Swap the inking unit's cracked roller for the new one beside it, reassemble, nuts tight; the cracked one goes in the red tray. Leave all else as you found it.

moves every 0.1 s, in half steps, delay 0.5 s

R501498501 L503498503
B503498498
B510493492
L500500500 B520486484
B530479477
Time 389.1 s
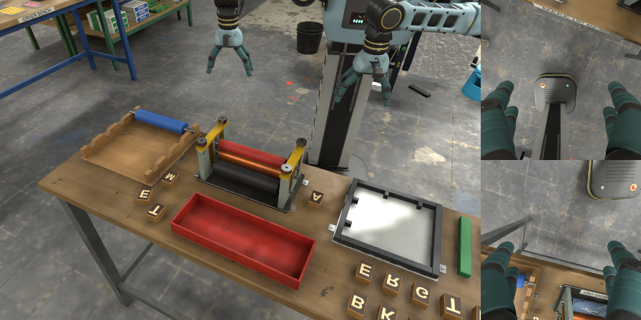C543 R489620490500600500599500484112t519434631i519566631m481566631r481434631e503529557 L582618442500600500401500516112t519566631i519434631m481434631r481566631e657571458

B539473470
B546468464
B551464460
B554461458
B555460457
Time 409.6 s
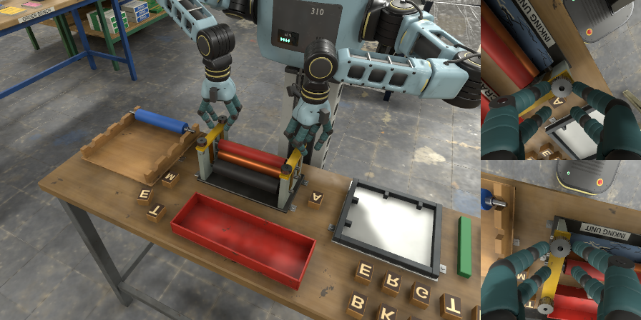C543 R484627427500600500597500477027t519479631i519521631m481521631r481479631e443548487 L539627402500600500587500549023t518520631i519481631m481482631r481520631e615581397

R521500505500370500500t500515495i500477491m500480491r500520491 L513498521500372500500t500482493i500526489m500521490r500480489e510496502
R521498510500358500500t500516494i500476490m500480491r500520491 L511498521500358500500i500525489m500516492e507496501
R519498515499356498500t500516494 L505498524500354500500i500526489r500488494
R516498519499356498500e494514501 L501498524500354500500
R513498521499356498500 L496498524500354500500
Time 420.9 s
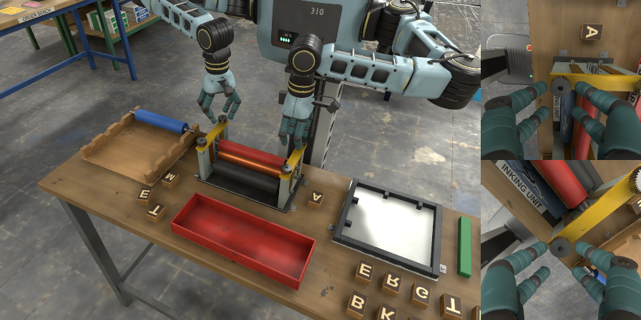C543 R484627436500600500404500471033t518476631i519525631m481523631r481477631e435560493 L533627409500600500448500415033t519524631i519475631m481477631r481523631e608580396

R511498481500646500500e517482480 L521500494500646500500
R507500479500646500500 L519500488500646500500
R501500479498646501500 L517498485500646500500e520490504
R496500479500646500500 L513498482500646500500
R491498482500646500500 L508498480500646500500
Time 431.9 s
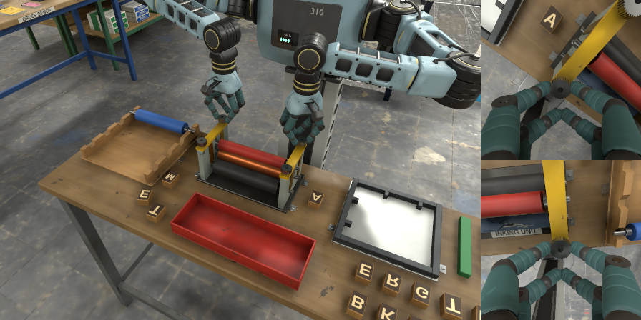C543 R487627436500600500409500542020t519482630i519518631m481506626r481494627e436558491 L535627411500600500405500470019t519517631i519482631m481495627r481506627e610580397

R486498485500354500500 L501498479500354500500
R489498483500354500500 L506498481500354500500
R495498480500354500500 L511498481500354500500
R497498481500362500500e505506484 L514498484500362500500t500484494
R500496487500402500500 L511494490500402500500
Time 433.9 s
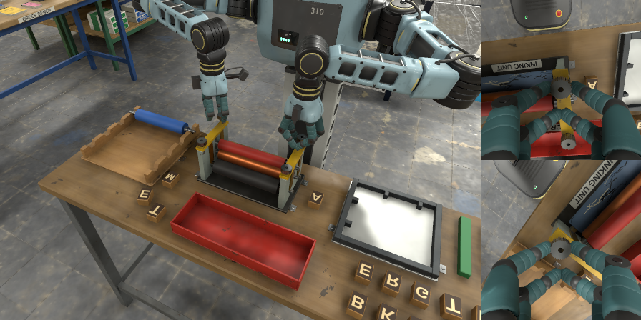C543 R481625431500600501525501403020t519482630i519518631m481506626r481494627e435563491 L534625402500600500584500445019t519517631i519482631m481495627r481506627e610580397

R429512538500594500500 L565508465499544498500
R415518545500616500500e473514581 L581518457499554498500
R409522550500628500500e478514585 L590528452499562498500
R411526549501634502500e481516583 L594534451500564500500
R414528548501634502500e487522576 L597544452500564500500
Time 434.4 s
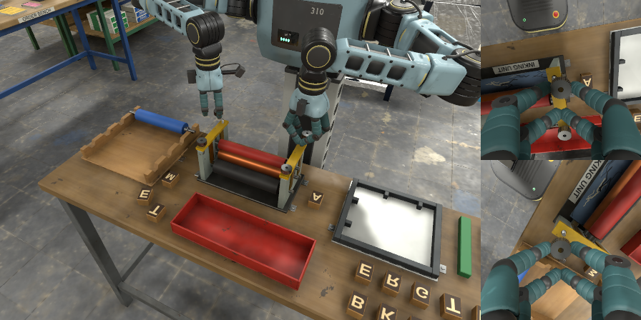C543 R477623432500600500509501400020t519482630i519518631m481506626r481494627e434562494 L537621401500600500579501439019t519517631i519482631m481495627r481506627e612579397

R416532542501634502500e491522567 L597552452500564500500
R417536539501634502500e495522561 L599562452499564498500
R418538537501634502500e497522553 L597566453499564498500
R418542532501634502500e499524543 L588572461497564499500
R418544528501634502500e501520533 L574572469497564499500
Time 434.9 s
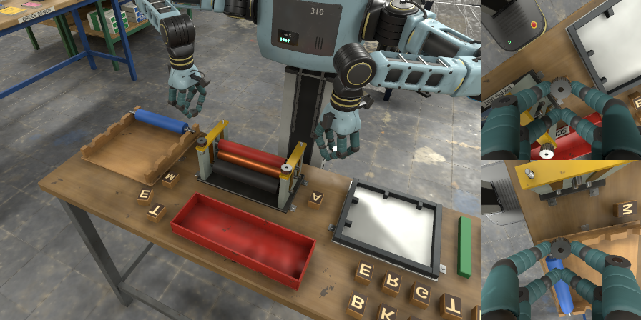C543 R459627442501600500430501429020t519482630i519518631m481506626r481494627e429565511 L554626391500600501548501412019t519517631i519482631m481495627r481506627e628580401

R418546523501634502500e501516529 L554572482497564499500
R418548519501636502500e501512520 L536570491500562500500
R426548513499636503500 L520562499500556500500
R437548507499634503500t500515495i501476489 L509552504500546500500
R454546498499634503500i501476489 L504538507498534501500
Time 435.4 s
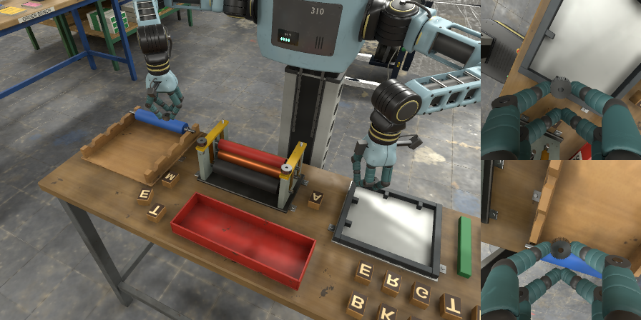C543 R441635450501600500402501520020t519482630i519518631m481506626r481494627e428570524 L574640380500600501503501400019t519517631i519482631m481495627r481506627e643582411

R470544493501630502500i501476489 L503528505498522501500
R483544488500618500500i501476488 L502518504500512500500
R492542488500598500500i501476488e499504476 L501510502
R497536490498572501500i501476488e500498478
R500528496499548503500i501476489e498500483 L501500502
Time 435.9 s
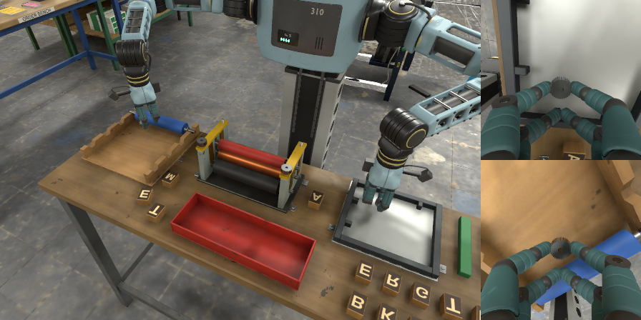C543 R425646453501600500464500593020t519482630i519518631m481506626r481494627e428573528 L580654379500600501463501407019t519517631i519482631m481495627r481506627e647584414

R501516497499526503500i501476489
Ri501476489
R501502502i501476489
R501500502i501476489
Ri501476489
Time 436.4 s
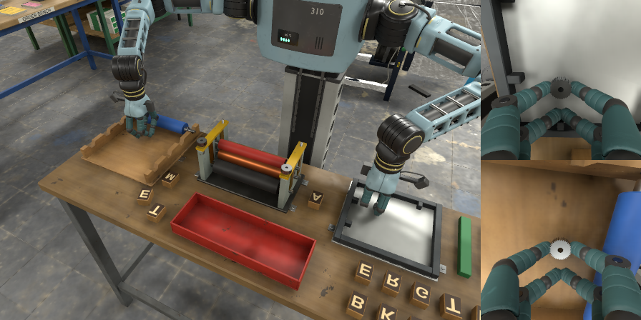C543 R422655451501600500538500593020t519482631i519517630m481506626r481494627e428575523 L580657379500600501456501410019t519517631i519482631m481495627r481506627e646585414

Ri501476489
Ri501476489
Rt500512496i501482493m500491496r500509496 Lt500488496i500520491m500508496r500492496
Rt500504499i500494498m500497499r500503499 Lt500496499i500507498m500503499r500497499
Rt500499500i500501500m500501500r500499500 Lt500501500i500499500m500499500r500501500
Rt500497500i500503500m500503500r500497500 Lt500503500i500497500m500497500r500503500
Rt500495500i500504500m500505500r500495500 Lt500505500i500495500m500495500r500505500
Rt500492500i500508500m500513502r500486502 Lt500509499i500491499m500486502r500513502
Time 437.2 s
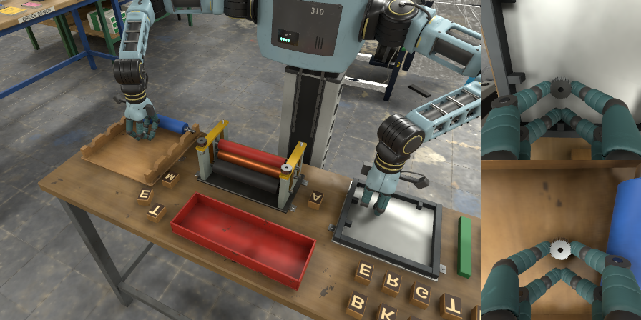C543 R422657450500600500545500589020t519482631i519517630m481506626r481494627e428575522 L580657379500600501456501410019t519517631i519482631m481495627r481506627e646585414

Rt500495500i500506500m500515503r500485503 Lt500506499i500494499m500485503r500514503
Ri500503500m500513503r500487503 Lt500503500i500497500m500487503r500512503
Rm500508502r500492502 Lm500491502r500508502
Rm500505501
R501498502m500503501r500497501 L501498502498502501500i500501500m500497501r500503501
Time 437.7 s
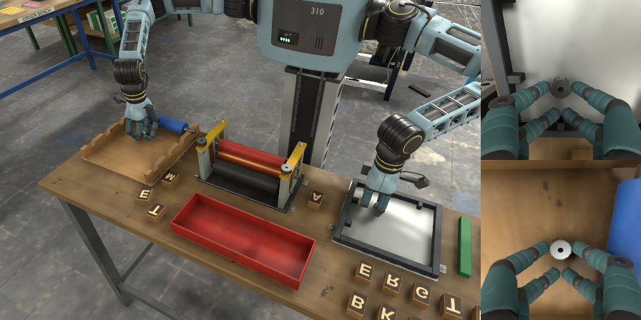C543 R422657450500600500545500589028t519478631i519521631m481510627r481490627e428575522 L580657379500600501456501410028t519522631i519478631m481491627r481510627e646585414

R501494502500504500500 L502494504498510501500
R500486500500510500500 L503486505500522500500
R499470498500520500500 L506470508500546500500
R500454496500530500500 L507456510500570500500
R505440488500544500500 L504446513500600500500
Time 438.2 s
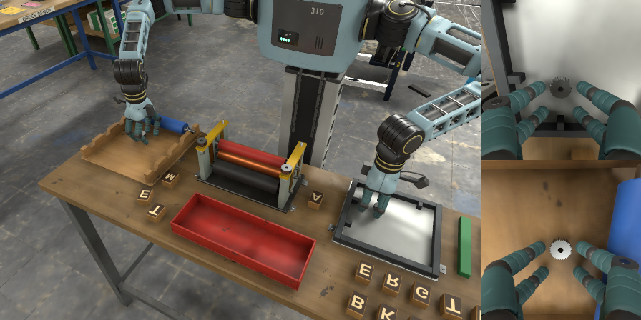C543 R422657450500600500545500589036t519474631i519526631m481525630r481475631e428575522 L580657379500600501456501410037t519527631i519473631m481475631r481524631e646585414

R515430481500554500500 L496442515500622500500
R531424464500560500500 L480438514500636500500
R550422448500562500500 L461436511500642500500e478488478
R574422429500562500500 L437434507500642500500e455488460
R593422418500562500500e511460411 L415432505500644500500
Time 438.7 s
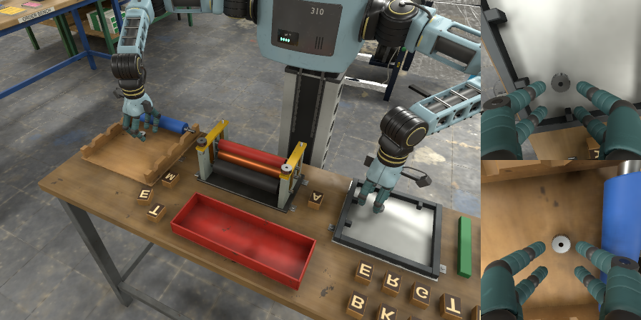C543 R421652450500600500556500583036t519474631i519526631m481526631r481474631e428574523 L581652380500600500431500427037t519527631i519474631m481474631r481525631e648583415

R603426410499562498500 L402434500500644500500
R606432409499562498500 L395438497500644500500
R606442409499562498500 L392442494500642500500
R606450409499562498500 L388446491501642502500
R607458410499564498500 L385452490501642502500
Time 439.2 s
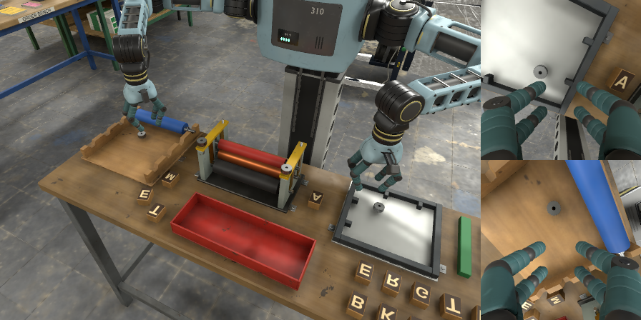C543 R431635439499600500586501551036t519474631i519526631m481526631r481474631e428570517 L574639382500600500402500519037t519527631i519474631m481474631r481526631e646581413

R606466413499564498500e561472398 L383458489501642502500
R594476424500564500500 L391466488498642501500
R576488437498560501500 L404474488498640501500
R553500458498554501500 L428484489499626503500
R534512474497546499500 L447496493499606503500
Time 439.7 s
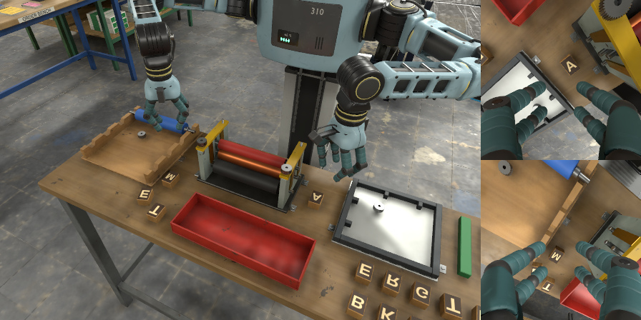C543 R453622419500600500600500507036t519474631i519526631m481526631r481474631e433562495 L551626381501600500468500595037t519527631i519474631m481474631r481526631e627579401

R516526487497534499500 L469516496499576503500
R505538497497522499500 L486534498498550501500
R500540500 L497540499498526501500
R499534503 L500534500498512501500
R499524503 L503522501
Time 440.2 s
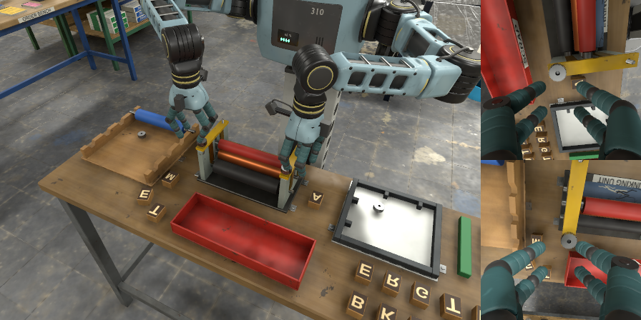C543 R470619404499600501593501464036t519474631i519526631m481526631r481474631e445558477 L530620378501600501563499578037t519527631i519474631m481474631r481526631e605576396

R500514504500500500500 L502512504
hold
hold
R501498502 L501500502
hold
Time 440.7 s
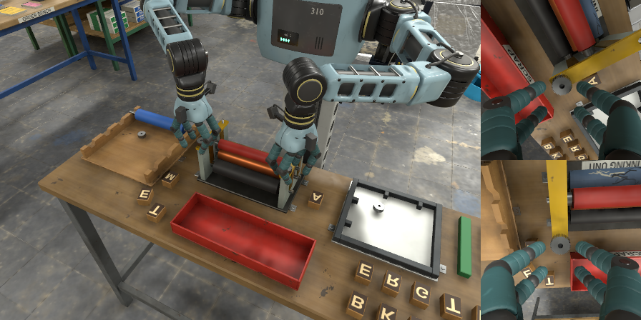C543 R471626403500600500588500452036t519474631i519526631m481526631r481474631e446560475 L527626378500600500583500555036t519527631i519474631m481474631r481526631e601579396

hold
Rt500511500i500489500m500488500r500512500 Lt500488500i500512500m500512500r500489500
R503498501 L501498502500498500500t500495498i500507498m500507498r500492498
Rt500504500i500497500m500497500r500503500 Lt500483494i500525490m500526490r500474490
R503498501500498500500t500510496i500484494m500485494r500516493 Lt500499500i500500501m500505500r500495500
Rt500524488i500465480m500467480r500533480 L503498501500498500500t500502501i500498501
R501500502500496500500t500534478i500453463m500456463r500545463 L504498503500496500500t500492498i500513496m500504499r500496499
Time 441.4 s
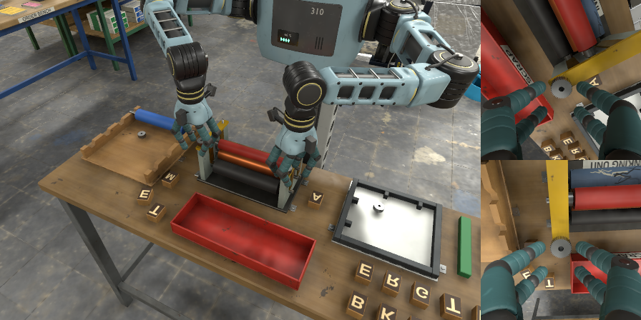C543 R471628403500600500588500452036t519474631i519526631m481526631r481474631e446561475 L527628378500600500583500555036t519527631i519474631m481474631r481526631e601579396

R503498501500494500500m500466471r500533471 L504500503500492500500t500477490i500534482m500526484r500473484
R504498503500486500500t500534479i500453462m500466471r500534471 L504500503500488500500t500466480i500546465m500540466r500460466
R507496501500470500500 L504498504500470500500t500467480i500546463m500535469
R511496499500448500500 L506498508500448500500t500466480i500547462m500536469r500465469
R515496499500416500500 L509498513500414500500m500535469r500465469
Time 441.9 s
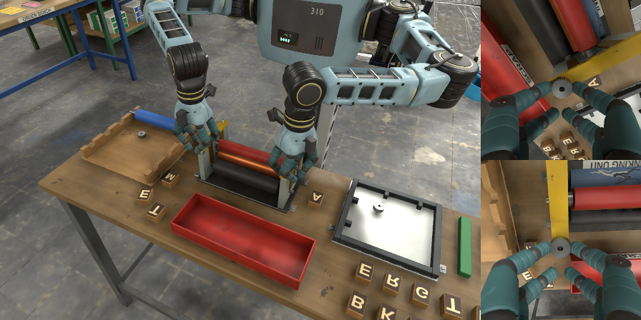C543 R471628403500600500588500453020t519482630i519518630m481506627r481494626e446561475 L527628378500600500583500556024t519521631i519481631m481489629r481511629e601579396

R521496501500388500500 L512498519500384500500
R522496504500370500500 L509498522500364500500e512498501
R524496508500364500500 L505498524500356500500
R522496513498362501500 L499498525500354500500
R520498517500360500500 L495498525500354500500
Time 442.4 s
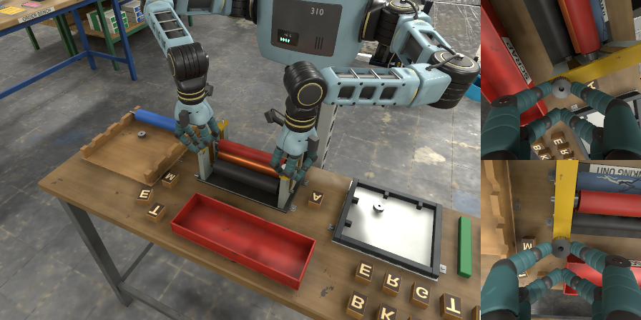C543 R471628403500600500594500467018t519483629i519517630m481505626r481496626e446562475 L528628378500600500573500569018t519518629i519484630m481495626r481504626e602580396

R515498521500360500500 L489498523501354502500
R512496523500360500500e493502508 L486498521501354502500
R507496523500362500500 L481498516500354500500
R504496525500362500500 L479498513500354500500
R496496524498362501500 L477498507500354500500
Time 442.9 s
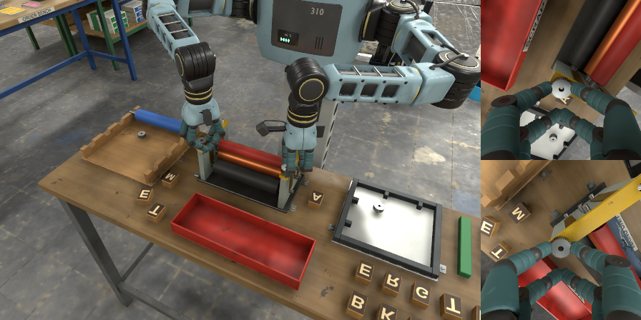C543 R476628403500600500584500554018t519483629i519517630m481505626r481496626e446564474 L529628382500600500487500599018t519518629i519483630m481495626r481504626e604580396

R494498523498362501500 L477498503500354500500
R488498521498360501500t500533481i500452461 L477498498500354500500
R485498519500360500500 L479498493498356501500
R482496513500360500500e490504512 L480498488498356501500
R480496510500362500500e492502511 L485498483498354501500
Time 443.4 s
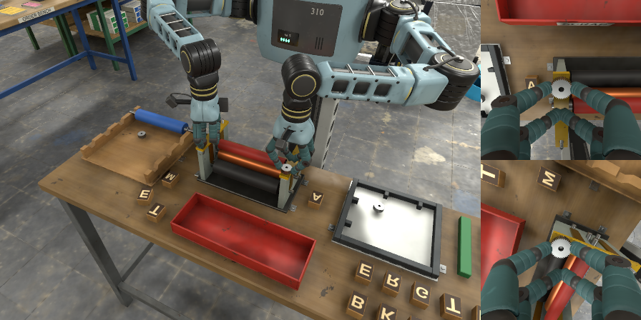C543 R478628407500600500497500600018t519483629i519517630m481505626r481496626e444565476 L526628386500600500407500536018t519517629i519483630m481495626r481504626e602581396

R480498505500362500500e495500507 L488498481500354500500
R479498502500362500500 L494498479500354500500
R480498496500360500500 L498498479500356500500
R480496492500360500500 L503498479497356499500
R483496488500360500500 L508498480497356499500
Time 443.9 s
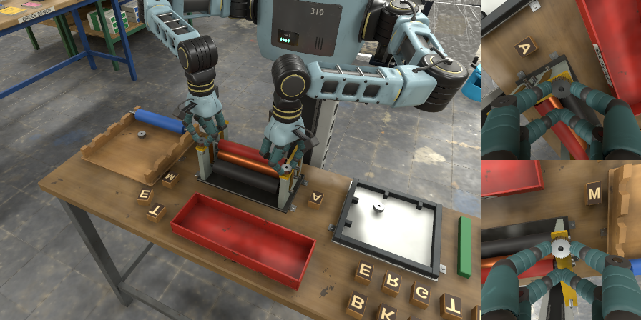C543 R475628411500600500413500549018t519483629i519517630m481505626r481496626e441567480 L522628385500600500424500435018t519517629i519483630m481495626r481504626e597582396

R487496484500362500500 L513498482497354499500
R491498482499362498500 L517498485500354500500
R495498482499368498500 L519498488500362500500e511500499
R498498487500406500500 L514498493500402500500
R502496495500450500500
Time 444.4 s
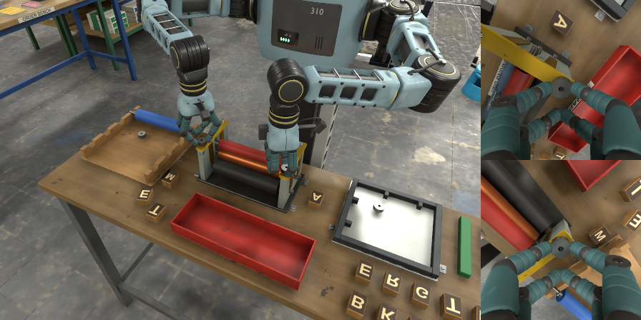C543 R471628411500600500413500451018t519483629i519517630m481505626r481496626e440568481 L520628381500600501521501402018t519517629i519483630m481495626r481504626e594583397

R502498499
L503498501500496500500
hold
L501498502
hold
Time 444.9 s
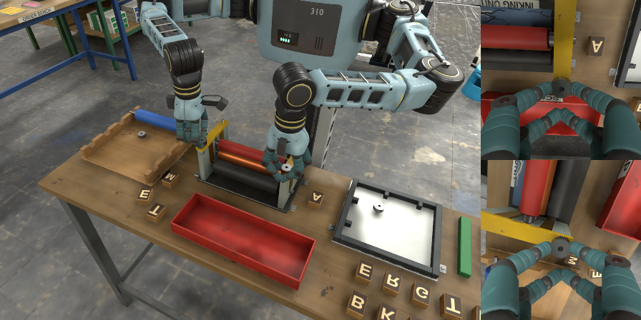C543 R468628408500600500490500400018t519483630i519517630m481505626r481496626e441570479 L523628377500600500594500465018t519518629i519483630m481495626r481504626e596583396

Li500547461
R502496504500502500500t500518492i501471485m500480488r500519488 L501498502500502500500t500482493i500529485m500520487r500480487
R502496504500504500500t500501500i500501500m500499500r500499500 L501498502500506500500t500499500i500499500m500501500r500501500
R502498504500508500500t500498500i500502500m500502500r500498500 L501498502500508500500t500502500i500498500m500498500r500502500
R502498504500510500500t500496500i500504500m500504500r500496500 L499498503500510500500t500504500i500496500m500496500r500504500
R504498507500534500500t500496500m500504500r500497500 L496498504498534501500i500497500m500496500
R504498513500576500500e496492506 L490498507498576501500
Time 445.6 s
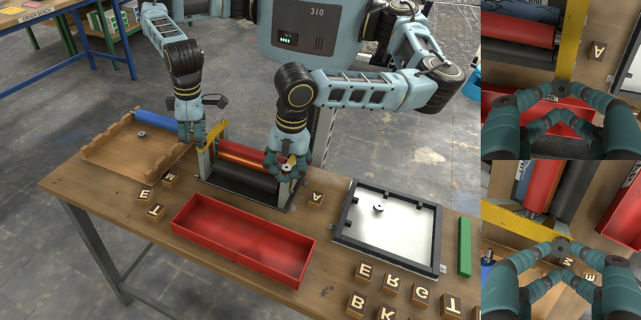C543 R468628407500600500497500400018t519483630i519517630m481505626r481496626e441570479 L523628377500600500596500472018t519518629i519483630m481495626r481504626e597583396

R507498519500616500500t500499500i500502500m500508502r500491502e496488506 L487498513500614500500m500491502r500509502
R511500521500638500500t500499501m500510503r500489503 L485498519500636500500i500498500m500489503r500511503
R514500520500644500500i500502500m500511503r500488503 L488500521500642500500t500501501m500489503r500512503
R520500517500646500500m500508503r500491503 L494500523500644500500m500492502r500509502
R521498512500646500500t500499500m500505502 L498500523500644500500
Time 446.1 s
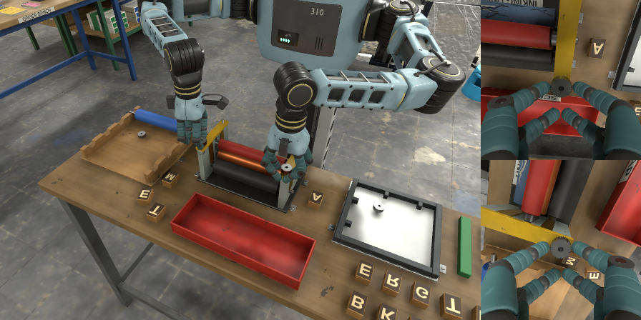C543 R469627408500600500485500401028t519478630i519521631m481510627r481491626e441570479 L523627377500600500592500460027t519522630i519479631m481491627r481509627e596583396

R524498508500646500500m500503501 L501498524500644500500t500501500m500497501r500503501
R525498501500646500500e510490488 L505498524500644500500m500498501r500502501
R525498496500646500500r500499500e512490485 L512498523500644500500
R523498493500646500500m500501500e514488484 L517500521500644500500
R519500488500646500500e515494481 L520500517500644500500
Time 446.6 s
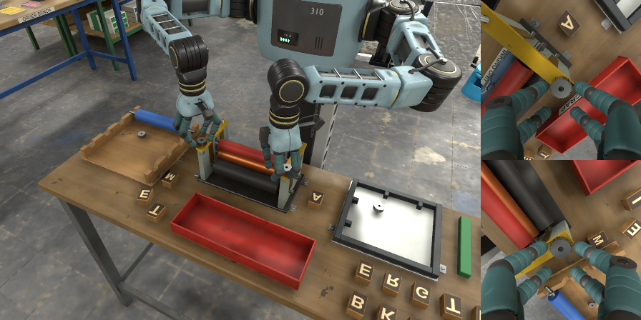C543 R471627411500600500408500460031t519477631i519524631m481521630r481479630e440568481 L520628381500600500516500401030t519523631i519477631m481479630r481521630e594582397

R517498485500646500500e517492480 L521498512500644500500
R512498483500646500500e517492480 L523498506500644500500
R508498480500646500500 L523498502500644500500
R501500479500644500500 L523498497500644500500
R498500479500644500500 L521500494502644499500
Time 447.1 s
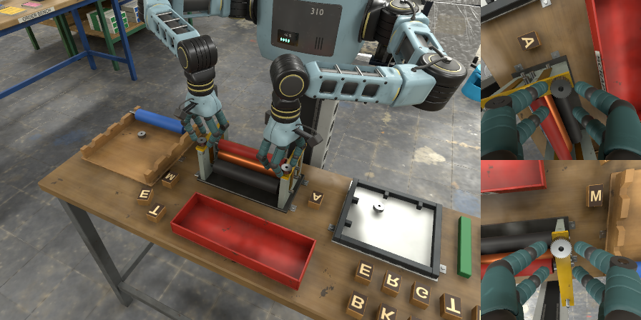C543 R476627411500600500421500562032t519476631i519524631m481523631r481477631e441566479 L522628385500600500422500438031t519524631i519477631m481476631r481524631e597581396

R493498481500646500500 L521500489502644499500
R489498483500646500500 L518500487500644500500
R484498486499646503500 L514498484500644500500
R481498489499646503500e510486493 L508498480500644500500
R479498495500646500500 L503498479500644500500
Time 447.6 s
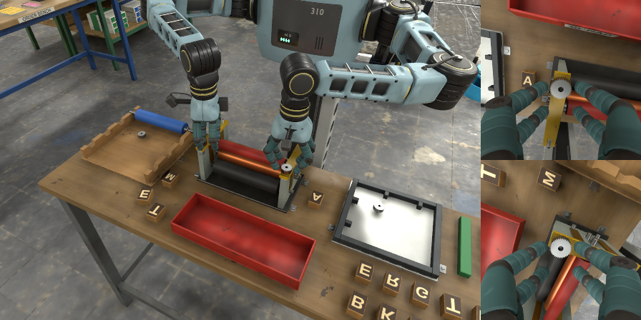C543 R478627406500600500517500599032t519476631i519524631m481524631r481476631e444565476 L526627386500600499408500539031t519524631i519477631m481476631r481524631e601580396

R478500500500646500500 L496500479500644500500
R478500505500646500500 L493500481500644500500
R481500507500620500500 L493498486500620500500
R487498506500574500500 L496498493500574500500
hold
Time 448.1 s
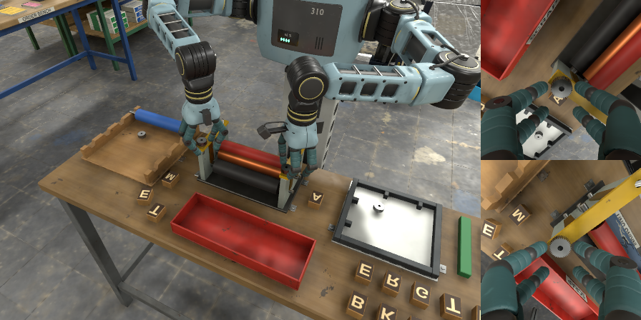C543 R475627403500600500595500532032t519476631i519524631m481524631r481476631e446563474 L529627382500600500489500599031t519524631i519477631m481476631r481524631e604580396

hold
L501498502
hold
Rt499510500i500490500m500495500r500510500 Lt500490500i500509500m500505500r500490500
R501498502500498500500
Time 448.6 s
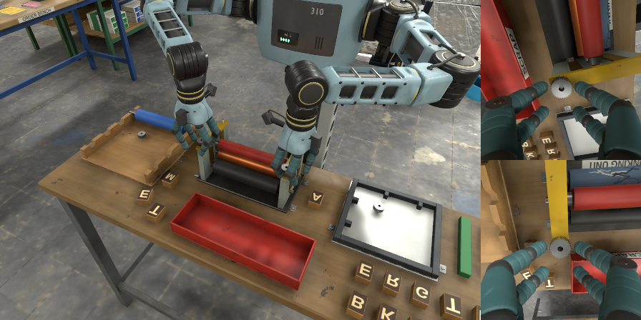C543 R471627403500600500586500450032t519476631i519524631m481524631r481476631e446561475 L528628378500600500567500574031t519524631i519477631m481476631r481524631e602579396

Rt500504500i500496500m500495500r500504500 L501498502500498500500t500496500i500504500m500505500r500495500
R503500501500496500500t500499500i500501500m500495500r500504500 L501498502500496500500t500501500i500499500m500505500r500496500
R503500501498496501500m500495500 L501500502500494500500m500505500
R503500501498492501500t500504499i500495499m500497499r500503499 L501500502500494500500t500495498i500506498m500505498r500495498
R505498502500468500500t500511496i500485495m500489495r500511495 L504500507500468500500t500488496i500516495m500512495r500487494
R513498500500424500500t500516494i500477491m500482491r500519491 L506498513500424500500t500483494i500524491m500519491r500479490
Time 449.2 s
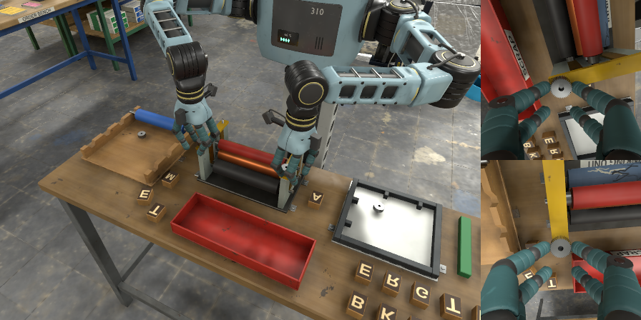C543 R471627403500600500586500449022t518481631i519519631m481521631r481482631e446561475 L528627378500600500568500574022t519519631i519481631m481479631r481518631e602579396

R520498499500384500500t500517493i500475488m500481490r500519490 L507498519500384500500t500483493i500524489m500518491r500481490
R525498501500362500500i500475489m500487494r500513494 L505498524498364501500t500483493i500524489r500487493
R523498506500356500500t500517494 L502498526498356501500m500512494r500489494
R523498511500354500500 L497498526500356500500
R521498516500354500500e498504501 L492498524500356500500
